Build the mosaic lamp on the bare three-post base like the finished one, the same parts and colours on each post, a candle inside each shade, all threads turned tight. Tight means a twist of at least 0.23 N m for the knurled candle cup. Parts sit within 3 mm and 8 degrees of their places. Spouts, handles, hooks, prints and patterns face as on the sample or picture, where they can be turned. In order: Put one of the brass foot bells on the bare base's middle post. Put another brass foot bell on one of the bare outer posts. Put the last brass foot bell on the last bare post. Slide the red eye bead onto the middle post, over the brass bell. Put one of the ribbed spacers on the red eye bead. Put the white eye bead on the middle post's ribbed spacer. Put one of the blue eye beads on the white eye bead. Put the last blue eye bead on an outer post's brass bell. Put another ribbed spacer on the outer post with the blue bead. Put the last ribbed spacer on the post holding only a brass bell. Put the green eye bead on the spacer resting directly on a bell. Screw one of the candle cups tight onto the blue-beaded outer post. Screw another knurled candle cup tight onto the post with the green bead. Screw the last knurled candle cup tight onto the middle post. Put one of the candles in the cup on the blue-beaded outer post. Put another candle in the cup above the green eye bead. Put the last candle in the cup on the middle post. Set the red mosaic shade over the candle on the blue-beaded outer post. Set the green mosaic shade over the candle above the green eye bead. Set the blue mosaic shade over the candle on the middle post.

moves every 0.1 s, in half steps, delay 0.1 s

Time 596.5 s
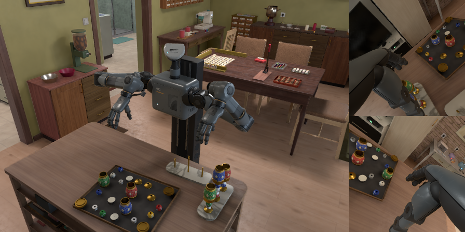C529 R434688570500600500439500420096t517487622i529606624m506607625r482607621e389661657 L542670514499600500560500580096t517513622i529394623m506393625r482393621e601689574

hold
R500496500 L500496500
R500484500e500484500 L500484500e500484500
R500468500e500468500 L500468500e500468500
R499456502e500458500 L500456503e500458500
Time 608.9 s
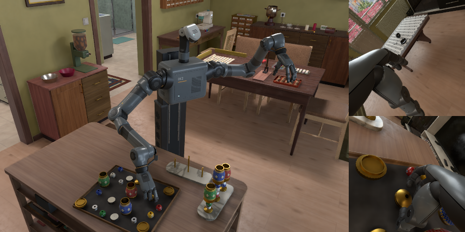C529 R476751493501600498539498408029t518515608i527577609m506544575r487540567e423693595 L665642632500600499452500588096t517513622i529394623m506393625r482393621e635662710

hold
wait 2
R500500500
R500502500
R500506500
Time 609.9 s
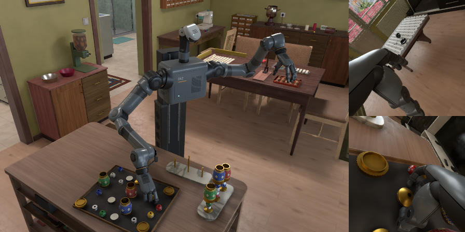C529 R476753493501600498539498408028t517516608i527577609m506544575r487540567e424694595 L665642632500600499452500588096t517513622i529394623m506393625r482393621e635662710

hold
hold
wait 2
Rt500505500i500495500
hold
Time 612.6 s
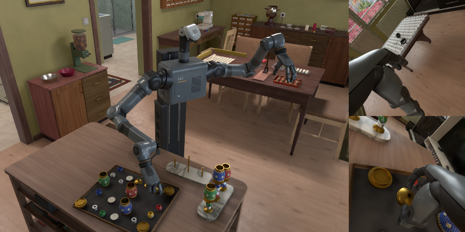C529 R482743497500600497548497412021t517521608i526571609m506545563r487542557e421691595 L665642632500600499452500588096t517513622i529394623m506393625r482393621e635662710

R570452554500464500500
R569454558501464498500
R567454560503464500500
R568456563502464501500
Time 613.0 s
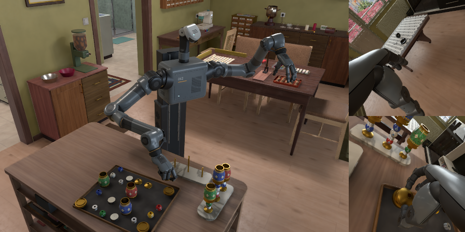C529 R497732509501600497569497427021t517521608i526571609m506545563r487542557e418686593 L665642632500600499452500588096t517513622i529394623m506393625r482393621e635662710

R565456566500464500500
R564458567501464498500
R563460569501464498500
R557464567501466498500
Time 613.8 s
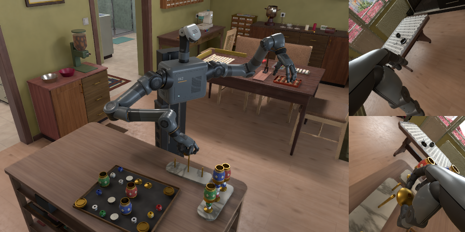C529 R523716537502600499595498469021t517521608i526571609m506545563r487542557e420680586 L666642632500600499452500588096t517513622i529394623m506393625r482393621e635662710

R506500508501498498500
hold
hold
hold
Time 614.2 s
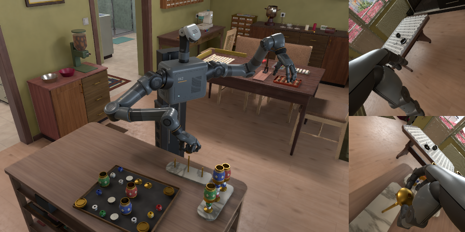C529 R525716540502600499596498471021t517521608i526571609m506545563r487542557e421681585 L665642632500600499452500588096t517513622i529394623m506393625r482393621e635662710

R498502499
R498506499
R500510497
R500512497
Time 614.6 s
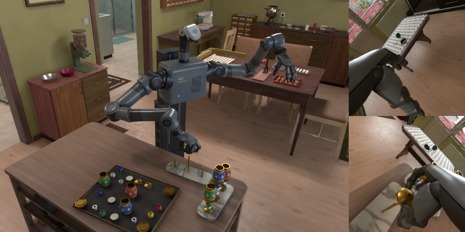C529 R525717540502600499596498471021t517521608i526571609m506545563r487542557e421681585 L666642632500600499452500588096t517513622i529394623m506393625r482393621e635662710

R497512497
R498512499502500501500
R500510500
R500510500
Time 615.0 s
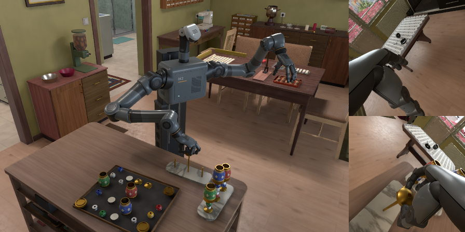C529 R524720539502600500596498471021t517521608i526571609m506545563r487542557e421682586 L665642632500600499452500588096t517513622i529394623m506393625r482393621e635662710

R500510500
R500510500
R500510500
R500512500
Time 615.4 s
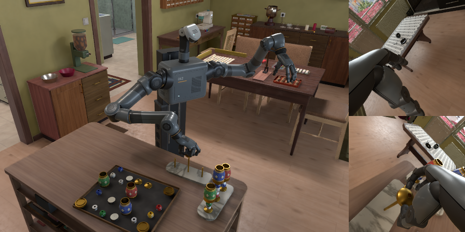C529 R524722539502600499596498471021t517521608i526571609m506545563r487542557e421683586 L665642632500600499452500588096t517513622i529394623m506393625r482393621e635662710

R499512502
R499510502
hold
R500496500
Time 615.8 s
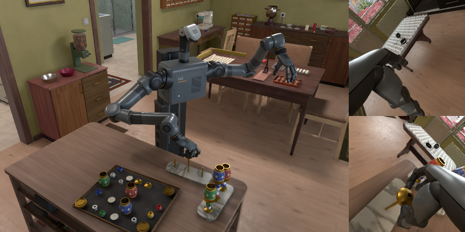C529 R525724539502600500596498471020t517521608i526571609m506545563r487542557e421684587 L666642632500600499452500588096t517513622i529394623m506393625r482393621e635662710

hold
hold
hold
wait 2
R498508499
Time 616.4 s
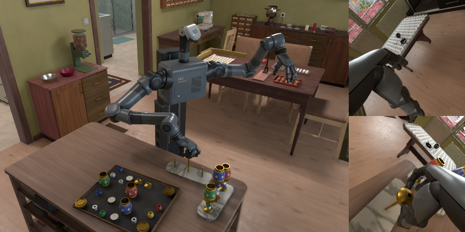C529 R525724539502600500596498471020t517521608i526571609m506545563r487542557e421683586 L666642632500600499452500588096t517513622i529394623m506393625r482393621e635662710

R498516499501500498500
R500522500505500497500
R500524500511500496500
R498524499517500495500
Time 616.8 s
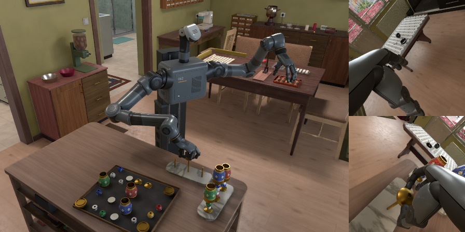C529 R525728539503600502596498471020t517521608i526571609m506545563r487542557e422684587 L666642632500600499452500588096t517513622i529394623m506393625r482393621e635662710

R498522499521500494500
R498522499523500493500
R500520497523500493500
R498520496522500492500
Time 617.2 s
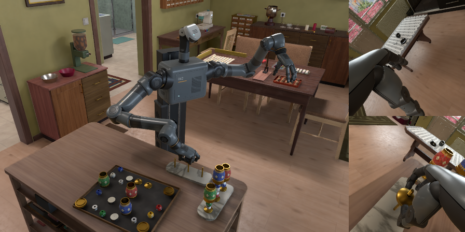C529 R525732539508598518596498471020t517521608i526571609m506545563r487542557e423686586 L666642632500600499452500588096t517513622i529394623m506393625r482393621e635662710

R497522497522500492500
R500522497522500495500
R500524497521500494500
R500530497518500494500
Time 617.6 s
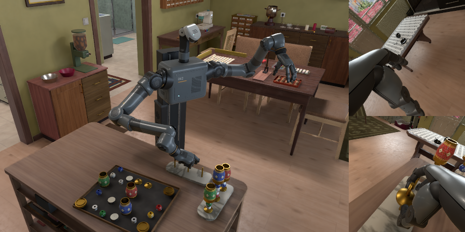C529 R525737539512593534596498470020t517521608i526571609m506545563r487542557e426689585 L666642632500600499452500588096t517513622i529394623m506393625r482393621e635662710

R498538499517500495500
R498544499
R498548499
R498538499500500500500
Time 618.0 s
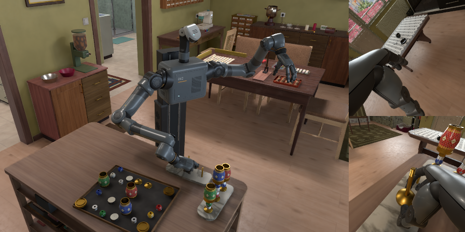C529 R525747540515589543596498470020t518521608i526571609m506545563r487542557e431694586 L666642632500600499452500588096t517513622i529394623m506393625r482393621e635662710

R500526500
R500512500
hold
hold
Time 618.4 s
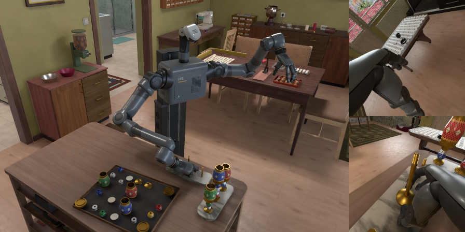C529 R525750540515589543596498470020t518521608i526571609m506545563r487542557e432695586 L666642632500600499452500588096t517513622i529394623m506393625r482393621e635662710

R500502500t500503499i500496499
Rt501500500i500499500
Rt500499500i500501500
R498500499t500498500i500501500
R498484499t499497500i500502499
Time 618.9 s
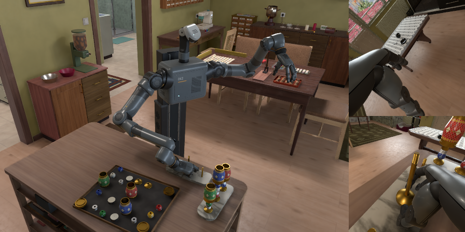C529 R525750540515589543596498470022t518520607i526572610m506545563r487542557e432695586 L665642632500600499452500588096t517513622i529394623m506393625r482393621e635662710

R500462500t499496500i500503499
R500436500t500496501i501505500m500499504r500499504
R500414500t500497500m500498507r500499505
R500398500m500499509r500499505
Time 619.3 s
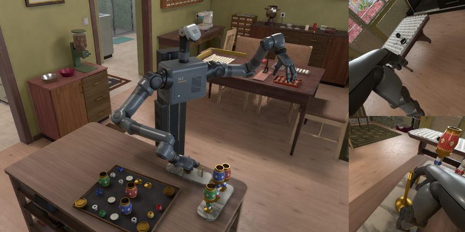C529 R525737539515589543595498470028t517516608i527577609m506544567r487541560e429691584 L665642632500600499452500588096t517513622i529394623m506393625r482393621e635662710

R495398496r500499506
R472430487497508500500m500501505
R446464474493516502500r500500504
R429496470491524505500
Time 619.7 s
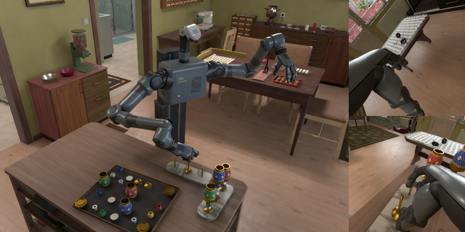C529 R519722536517591539594498465029t517515608i527577609m506544574r487540566e422683585 L666642632499600499452500588096t517513622i529394623m506393625r482393621e635662710

R423512468488532506500
R420520471487534507500
R422520475487534510500
R424522477488532511500
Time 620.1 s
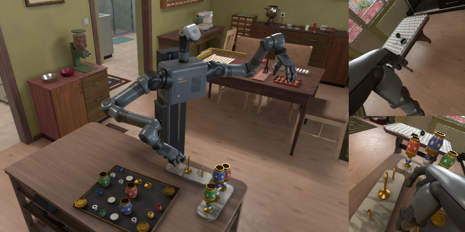C529 R504724530520594527584498446029t517515608i527578609m506544575r487540567e415680594 L665642632500600499452500588096t517513622i529394623m506393625r482393621e635662710

R422524478488532511500
R423526481487534513500
R421526483489534514500
R422526485491534514500
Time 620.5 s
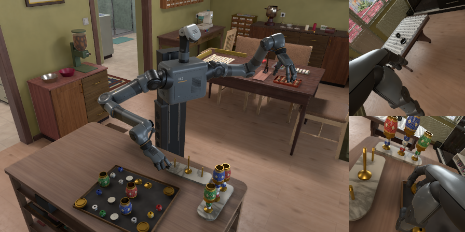C529 R487730525516598514568499426029t517515608i527578609m506544575r487540567e408676606 L665642632500600499452500588096t517513622i529394623m506393625r482393621e635662710

R423528487491534514500
R424530489492532516500
R427530492493532515500
R431530493494530513500
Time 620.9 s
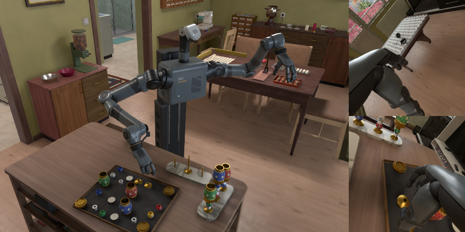C529 R469736522508600504547500412029t517515608i527578609m506544575r487540567e406678616 L665642632500600499452500588096t517513622i529394623m506393625r482393621e635662710

R440530495494526513500
R457528496497518510500
R473522499501510506500
R487512500500504503500
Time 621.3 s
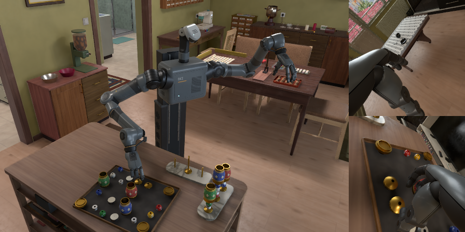C529 R458742521501600501531500405029t517515608i527578609m506544575r487540567e407682622 L665642632500600499452500588096t517513622i529394623m506393625r482393621e635662710

hold
hold
hold
R502508501498498499500
R502520501496498499500
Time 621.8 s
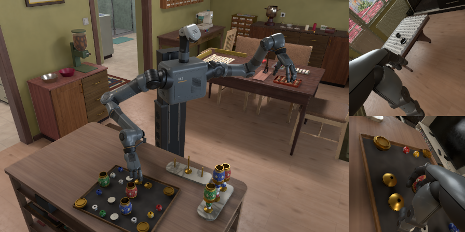C529 R456743521500600500530500405029t517515608i527578609m506544575r487540567e407683623 L665642632500600499452500588096t517513622i529394623m506393625r482393621e635662710

R502532501496500499500
R502538501
R502534501
R502524501
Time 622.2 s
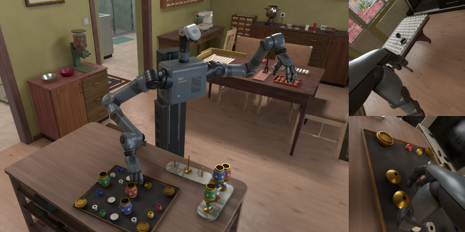C529 R457750521501600498531498405029t517515608i527578609m506544575r487540567e410687624 L665642632500600499452500588096t517513622i529394623m506393625r482393621e635662710

R500512500
hold
R500500500
hold
hold
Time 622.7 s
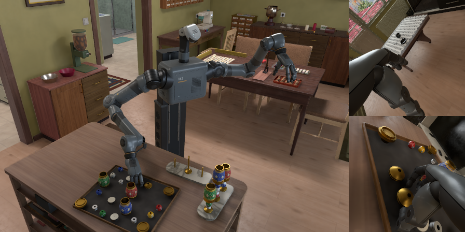C529 R457752521501600498531498405029t517515608i527578609m506544575r487540567e410688624 L665642632500600499452500588096t517513622i529394623m506393625r482393621e635662710

hold
R500502500
R500506500
R500508500
hold
R500500500
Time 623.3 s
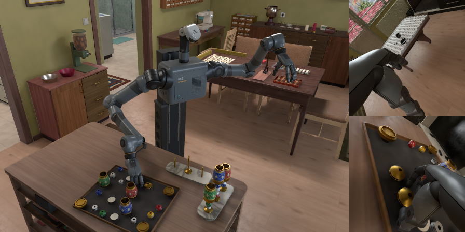C529 R457753521501600498531498405029t517516608i527578609m506544575r487540567e410688624 L666642632500600499452500588096t517513622i529394623m506393625r482393621e635662710

hold
hold
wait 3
Rt500505500i500495500
hold
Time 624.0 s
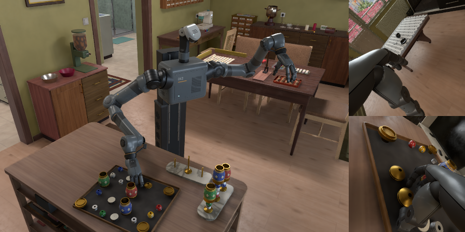C529 R457753521501600498531498405029t517515608i527578609m506544575r487540567e410688624 L665642632500600499452500588096t517513622i529394623m506393625r482393621e635662710

Ri500495500
Rt500503500i500495500
Ri500497500
Rt500499500i500498499
Rt501502499i500496498m500500498r500500498
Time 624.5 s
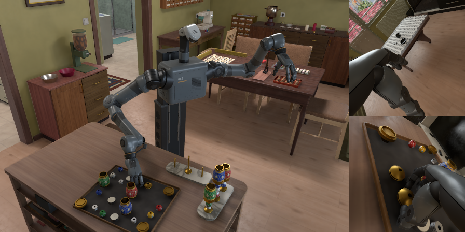C529 R457753521501600498531498405021t517520608i526572610m506544575r487540567e410688624 L665642632500600499452500588096t517513622i529394623m506393625r482393621e635662710

Rt501506498i500493497m500500497r500500497
hold
Rt500508499i499492498m500500497r500500497
Rm500500497r500500497
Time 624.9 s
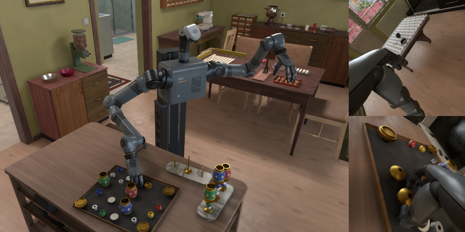C529 R457753521501600498531498405020t517521607i526570609m506544571r487540564e410688624 L665642632500600499452500588096t517513622i529394623m506393625r482393621e635662710

Rm500500497
Rt501508498m500500497r500500497
hold
Rm500500497r500500497
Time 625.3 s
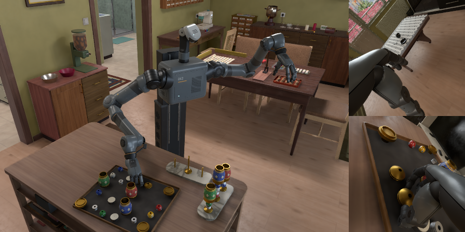C529 R457753521501600498531498405020t516521608i526570609m506544568r487540560e410688624 L665642632500600499452500588096t517513622i529394623m506393625r482393621e635662710

hold
R500492500t502507498m500500497r500501498
R500478500
R513460497
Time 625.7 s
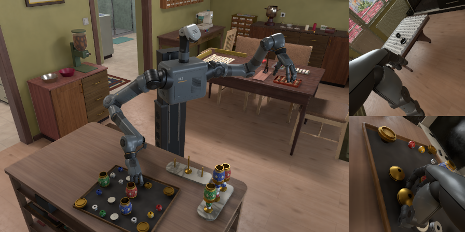C529 R457752521501600498531498405020t517521608i526570609m506544565r487541558e410688624 L665642632500600499452500588096t517513622i529394623m506393625r482393621e635662710

R534446497499502502500m500501499r500501499
R556442494499506502500
R575444494500508500500
R588446494500508500500
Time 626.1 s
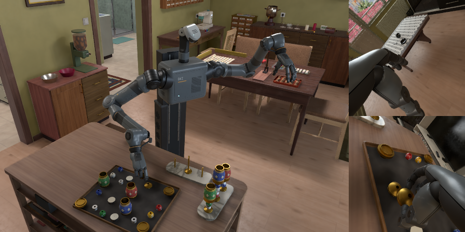C529 R468739520500600497527497404020t517521608i526570609m506545563r487542557e411689620 L665642632500600499452500588096t517513622i529394623m506393625r482393621e635662710

R591452496500508500500
R591456499500508500500
R591460502500508500500
R594462504500506500500
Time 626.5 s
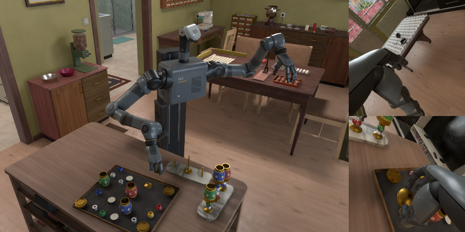C529 R488729520500600497521497402020t517521608i526570609m506545563r487542557e418695608 L665642632500600499452500588096t517513622i529394623m506393625r482393621e635662710

R595466507500506500500e547520433
R595468510500508500500e554520433
R597470514501508498500e565522436
R599476518501508498500
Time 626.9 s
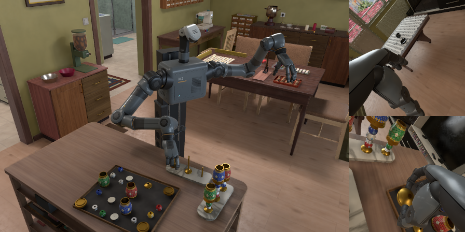C529 R506723521500600497516497401020t517521608i526570609m506545563r487542557e427699597 L665642632500600499452500588096t517513622i529394623m506393625r482393621e635662710

R597482520500508500500
R595488523500508500500
R595496526500506500500
R587510527498506499500
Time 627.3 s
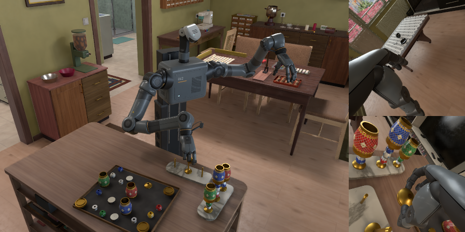C529 R530720527500600497509497400020t517521608i526570609m506545563r487542557e449705583 L666642632500600499452500588096t517513622i529394623m506393625r482393621e635662710

R571526524498506499500
R547536518500504500500
R522534508e513504500
R506522502
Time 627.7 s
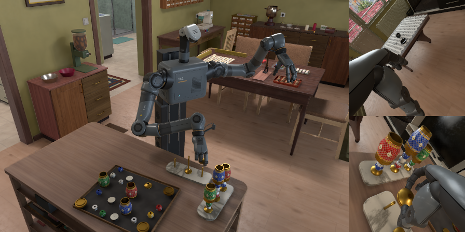C529 R541726530499600497506497400020t517521608i526570609m506545563r487542557e458707582 L666642632500600499452500588096t517513622i529394623m506393625r482393621e635662710

R500510500
hold
hold
R499498502500502500500
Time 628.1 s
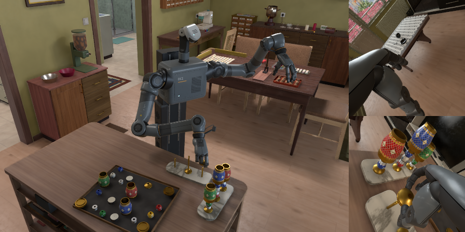C529 R542728530500600497506497400020t517521608i526570609m506545563r487542557e457707583 L665642632500600499452500588096t517513622i529394623m506393625r482393621e635662710

hold
hold
R500502500
R501508498
R501510498
